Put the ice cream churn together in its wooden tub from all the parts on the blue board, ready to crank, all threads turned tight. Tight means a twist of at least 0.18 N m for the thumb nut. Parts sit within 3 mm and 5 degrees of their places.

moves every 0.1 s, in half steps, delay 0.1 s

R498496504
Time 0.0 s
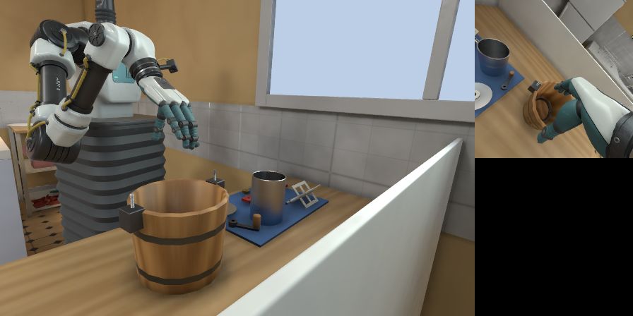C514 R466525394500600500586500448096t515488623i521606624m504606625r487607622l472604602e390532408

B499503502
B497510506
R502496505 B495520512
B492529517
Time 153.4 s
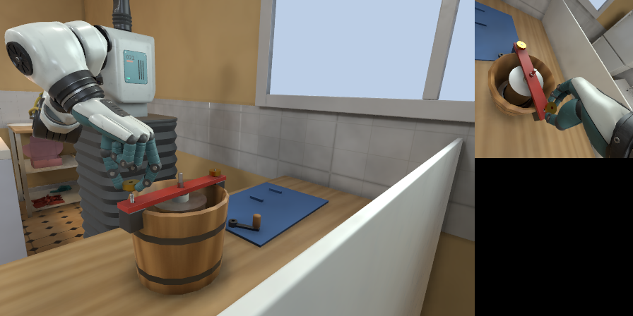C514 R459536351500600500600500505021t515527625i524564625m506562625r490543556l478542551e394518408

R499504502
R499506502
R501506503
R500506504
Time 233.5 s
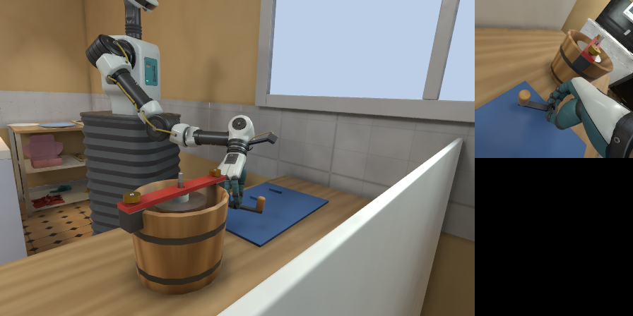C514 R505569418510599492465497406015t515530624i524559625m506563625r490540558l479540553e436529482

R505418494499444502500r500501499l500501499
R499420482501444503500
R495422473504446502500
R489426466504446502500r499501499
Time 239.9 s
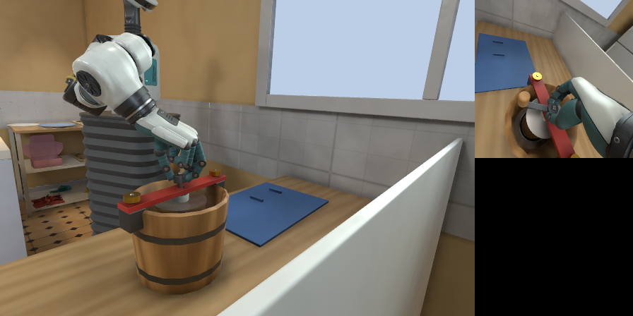C514 R474538373501598520599496512019t514528624i523560625m506564625r490543556l478542551e405501424

R498472505t501488500i500516500m500514500r500498503l501499504
R496452505t501491500i500514500m500510500r500497504l500499503
R497438503r500498506l501498505
R498428504t500499500m501500500l500499503
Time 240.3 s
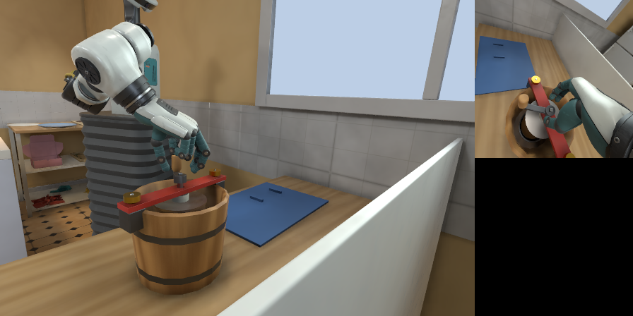C514 R474530373502598520599496512042t515518624i524575625m506576625r490540560l478540554e405498423

R498430505
R498442505r500500502l500500502
R498458504r500500502
R498476504r500500502l501500502
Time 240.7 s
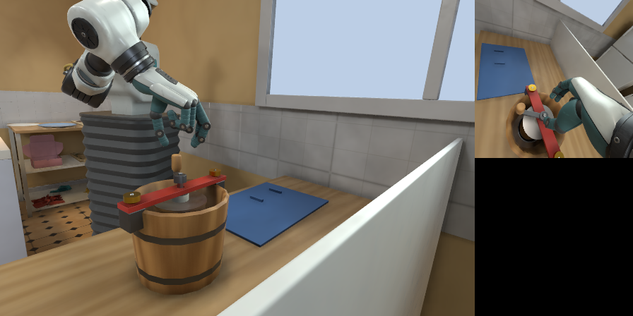C514 R474520373502598520599496512042t515518624i524575625m507575625r490540563l478539557e406495422

Rr500500502
Rl501500501
Rl500500501
hold
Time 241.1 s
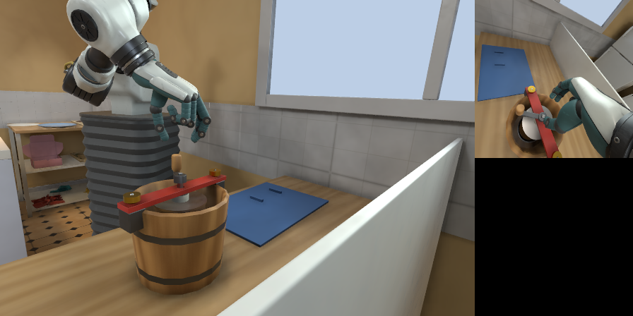C514 R474518373501598520599496512042t515518624i524575625m507575625r490540566l479539559e407494422

hold
hold
hold
hold
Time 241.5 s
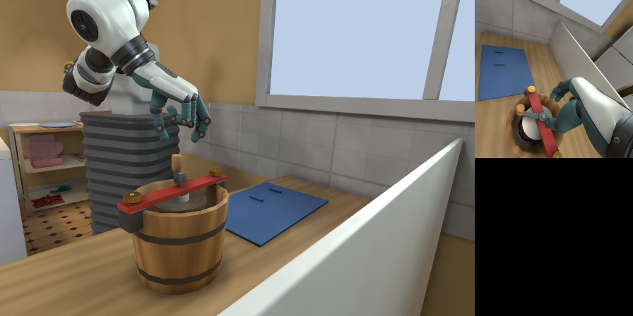C514 R474518373501598520599496512042t515518624i524575625m507575625r490540566l478539559e407494422

hold
hold
hold
hold
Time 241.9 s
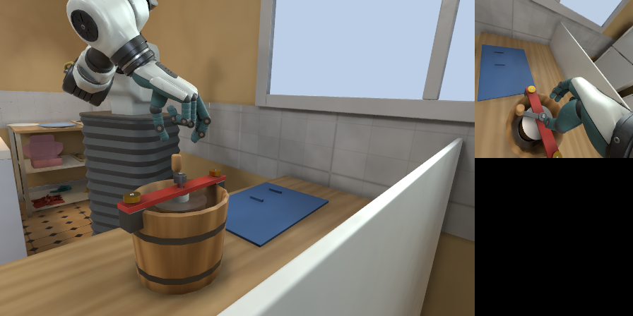C514 R474518373501598520599496512042t515518624i524575625m507575625r490540566l478539559e407494422

done
